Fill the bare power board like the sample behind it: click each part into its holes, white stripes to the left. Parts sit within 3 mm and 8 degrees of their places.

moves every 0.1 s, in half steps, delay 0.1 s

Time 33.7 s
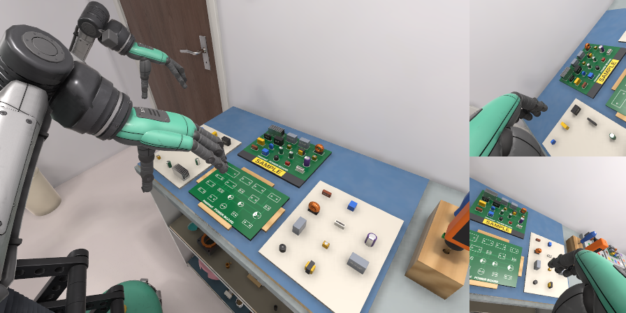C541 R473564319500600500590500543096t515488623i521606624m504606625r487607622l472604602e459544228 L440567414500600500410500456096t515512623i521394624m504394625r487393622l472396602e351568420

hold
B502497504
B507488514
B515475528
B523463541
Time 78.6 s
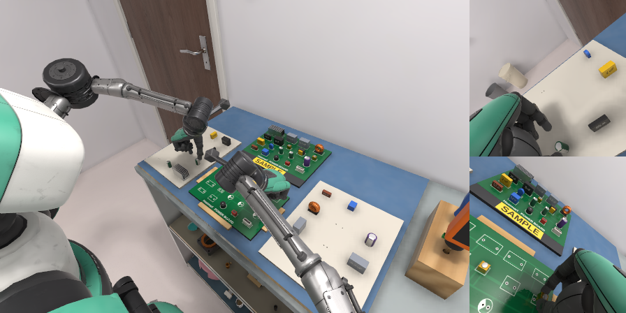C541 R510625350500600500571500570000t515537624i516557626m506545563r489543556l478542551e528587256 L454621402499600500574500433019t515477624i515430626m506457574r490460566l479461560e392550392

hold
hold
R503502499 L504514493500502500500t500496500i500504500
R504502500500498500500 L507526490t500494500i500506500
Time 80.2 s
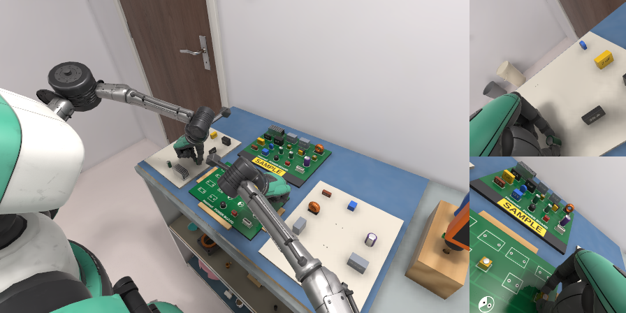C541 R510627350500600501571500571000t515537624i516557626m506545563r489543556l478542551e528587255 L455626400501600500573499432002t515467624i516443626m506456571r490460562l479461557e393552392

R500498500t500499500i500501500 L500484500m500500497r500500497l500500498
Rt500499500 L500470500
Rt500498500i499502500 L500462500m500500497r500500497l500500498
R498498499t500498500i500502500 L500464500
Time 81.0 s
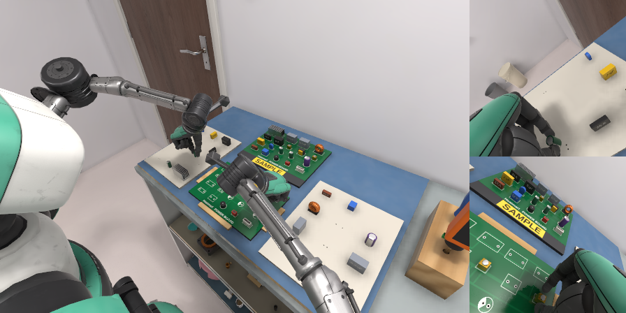C541 R510625350500600501571500571009t515530625i515563626m506546566r490542558l478541552e528587255 L455617401501600500573499432002t515467624i516443626m506456564r491459557l479459552e391549392

R489484490m500499505r500498507l501498506 Lt502487496m500499498r499499499l500499499
R487492487
R486498484m500500502r500499505l500499504
R489502490m500500502 Lr500498500
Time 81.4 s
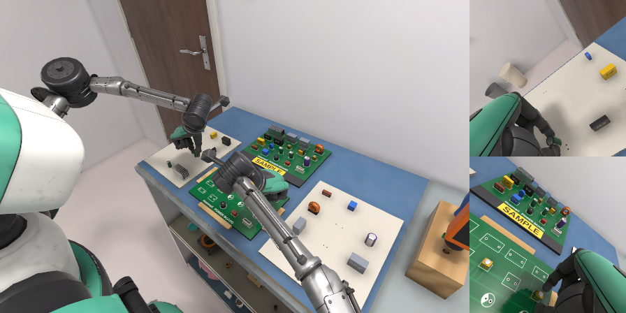C541 R508623348500600501571500571008t515531625i515563626m506544571r490540565l478539558e528586254 L455618401501600500573499432002t515467624i516443626m506455563r490459556l478458551e391549392

R496506496
R501516498m500500502l501500501
R502526496499500502500
R501532494
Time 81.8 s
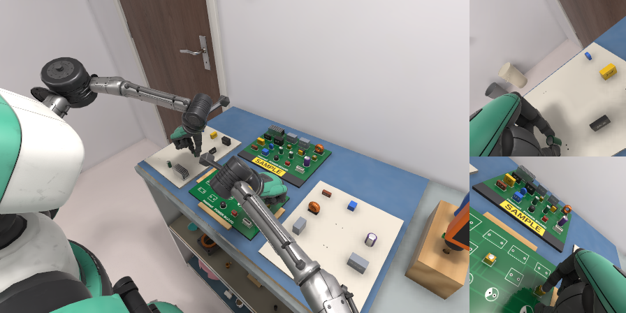C541 R507624347500600502571499571008t515531625i515563626m507544573r490540566l479539560e528587253 L455617401501600500573499432002t515467624i516443626m506455563r490457556l478458551e391549392

R502540492
R500542491495500502500i500501500
R499536493
R497514496
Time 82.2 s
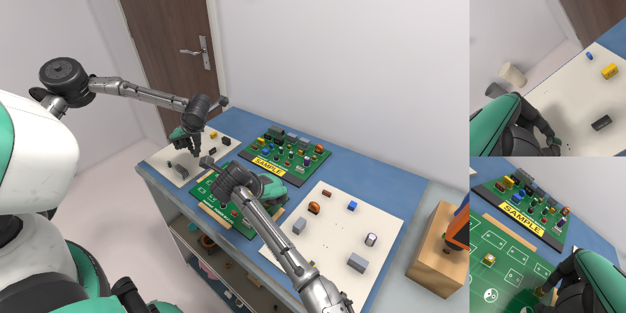C541 R508625347501600504571496571007t515531625i516562624m507544574r490540566l479539560e528588252 L454618400501600500573499432002t515467624i516443626m506455563r490457556l478458551e392549392

R496494498
R496490500i499501501
R497490501
hold
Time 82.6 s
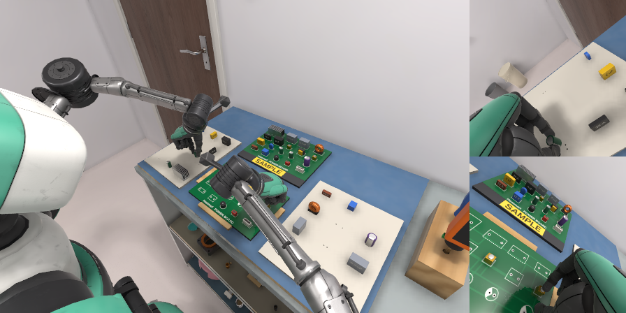C541 R507624347499600500571500571008t515531625i515563626m507544574r490540566l479539560e528587254 L455618401501600500573499432002t515467624i516443626m506455563r490457556l478458551e392550392

Ri500499500
Rt500498500i500501500
R500494500t500495500i500505500
R502486501 L504500497500502500500
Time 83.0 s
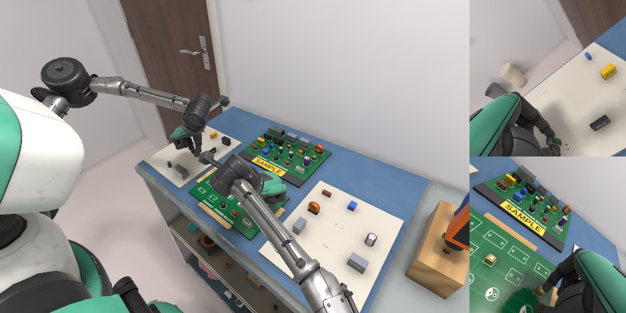C541 R507623347499600500571500571010t515529625i515564626m507544574r490540566l479539560e528587254 L455618401501600500573499432002t515467624i516443626m506455563r490457556l478458551e391549392

R508474502e502482501 L511494487500508500500
R518470504 L519490476500516500500
R537474507 L525490463500538500500
R552484513 L528494458500560500500e497480492
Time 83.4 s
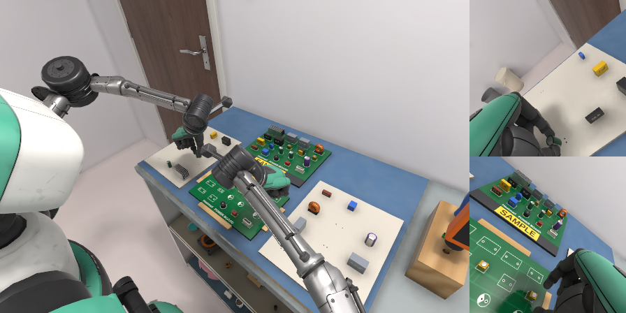C541 R511618348499600500571500571015t515526625i515568626m507544574r490540566l479539560e529584254 L458616396500600499563499422002t515467624i516443626m506455563r490457556l478458551e393548391

R566492515498498499500 L528496458500574500500
R572500518 L526496462500576500500
R573506519 L524498465500576500500
R573510519 L523500467500578500500e468498506
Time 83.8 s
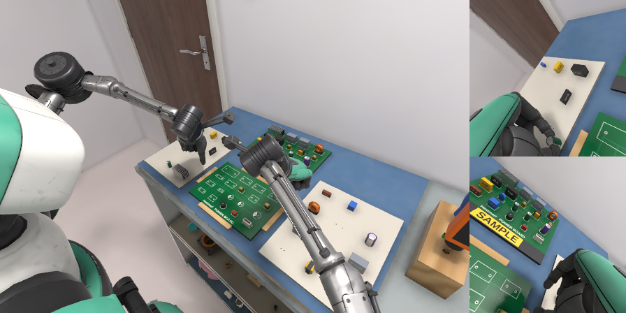C541 R525617352499600499570501571015t515526625i515568626m507544574r490540566l479539560e529584253 L464615388500600500515500401002t515467624i516443626m506455563r490457556l478458551e390546391

R572512516 L523502467498578499500e463498506
R572512516501498498500 L522502469498578499500e463504506
R570516517 L520502470499576497500e457512510
R567516518 L520502470499578497500e457516510
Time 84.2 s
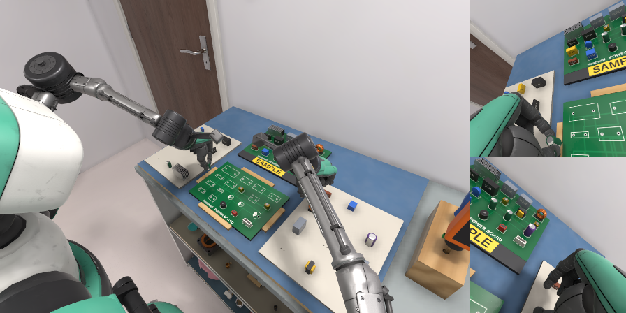C541 R540620355500600499569501572015t515526625i515568626m507544574r490540566l479539560e529584254 L469616382500600500460500408002t515467624i516443626m506455563r490457556l478458551e382546392

R559516516 L521502471499578497500e454516511
R547514513 L521502471499578497500e462518508
R532512507 L521504471498576499500
R520506505 L521504472498576499500
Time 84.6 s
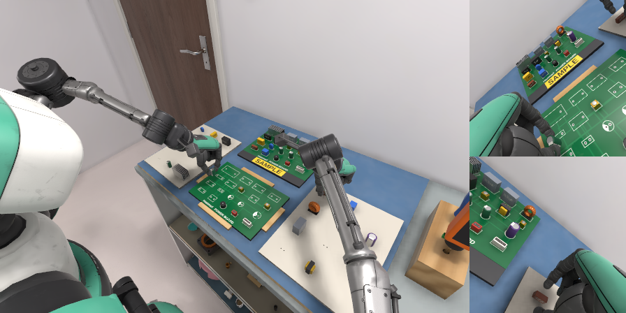C541 R551623358500600499569501572015t515526625i515568626m507544574r490540566l479539560e528585256 L473616375500600501417500444002t515467624i516443626m506455563r490457556l478458551e375550394

R508504502 L521504472499578497500
L520504474497578496500e488518505
L520504474496576498500
L523504476498576499500
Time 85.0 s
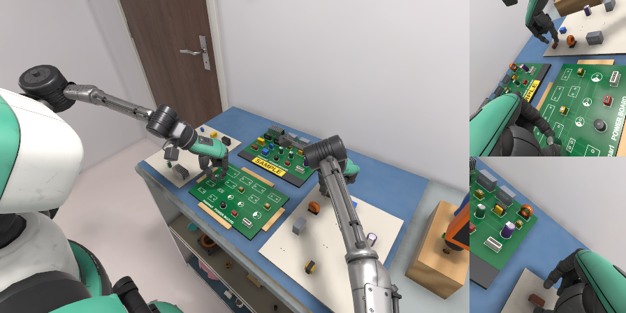C541 R552624358500600499569500572015t515526625i515568626m507544574r490540566l479539560e528585257 L477617370500600500400500496002t515467624i516443626m506455563r490457556l478458551e373554395

L524508474499576497500
L521512475499576497500
L519514476498574499500
L518516478498570499500e552540504
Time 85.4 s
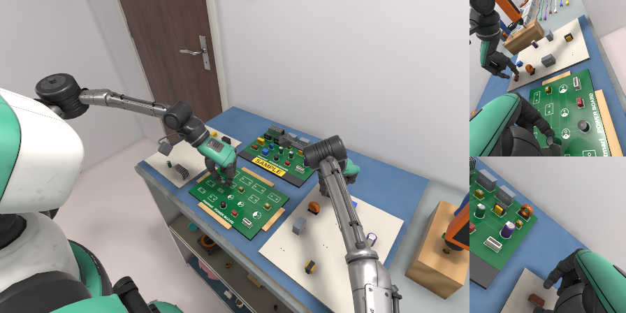C541 R552624358500600499569500572015t515526625i515568626m507544574r490540566l479539560e528585256 L482620365500600499412501548002t515467624i516443626m506455563r490457556l478458551e380562397

L513520482499550497500t502486495r500500499e538528501
L507522490501530498500
L502516496
L501506498500504500500
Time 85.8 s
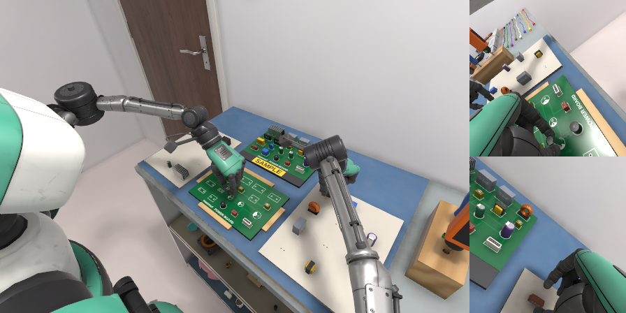C541 R552623358500600499569500572015t515526625i515568626m507544574r490540566l479539560e528585256 L484624362501600499427501568002t515466624i516443626m506455563r490457556l478458551e386567397

hold
hold
R500510500500498500500t500505500i500496500 L500502500501500498500
R500518500t500508500i500494500 L503502499500500496500
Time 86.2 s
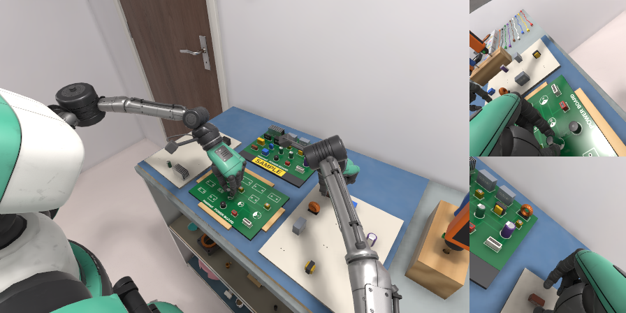C541 R552624358500600499569500572014t515526625i515568626m507544574r490540566l479539560e528586256 L484624362501600499427502569002t515466624i516443626m506455563r490457556l478458551e386567397

R500522500i500494500 L503504499
R500518500t500506500i500494500
Rt500505500i501494500 L500504500
Rt500505500i501494500 L500506500
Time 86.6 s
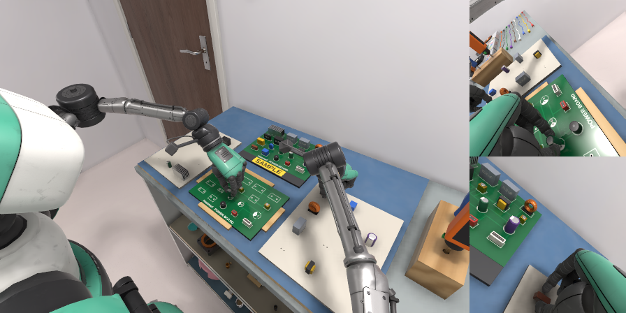C541 R552628358500600499569500573002t515535625i515560626m507544574r490540566l479539560e528587256 L485625362503600498427503569002t516466624i516443626m506455563r490457556l478458551e386568397

R501498498502500501500t500506500i501493500 L498510499
R500500500t500503499i500496499 L498512499
Rt501506498i501494498r500500499l500500499
Rt501511496i502489496m500500497r500500497l500500498
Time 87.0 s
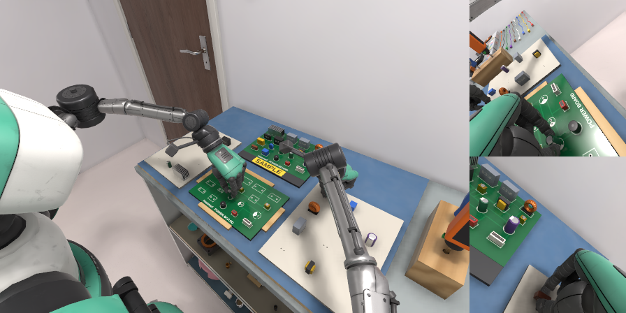C541 R552628358500600500569500573000t515536625i516557626m507544574r490540566l479539560e528587256 L484625362503600498427503569002t516466624i516443626m506455563r490457556l478458551e386568397

Rt501515495i502487495l501500497
Rt501514495m500500497r500500497
Rt501514495i502486495m500500497r500500497l501501497 L499510502t502484495i503517493m500500501
Rt502514495m500500497 L499518502t504473489i506527487r500500501
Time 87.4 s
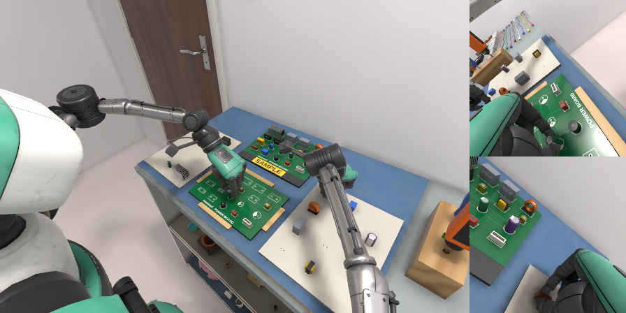C541 R552628358500600500569500573000t515538624i516556626m507544570r490540563l479539556e528587256 L485625362503600498427503569002t516466624i516443626m506455563r490457556l478458551e386568397

Rm500500497r500500497l500500498 L496526503t505467485i507533482
Rm500500497r500500497l500500498 L496532503i507533482
L496536503t505467485
Rm500500497r500501497l500501498 L495536502t503467485i507534481m500500499r500500499
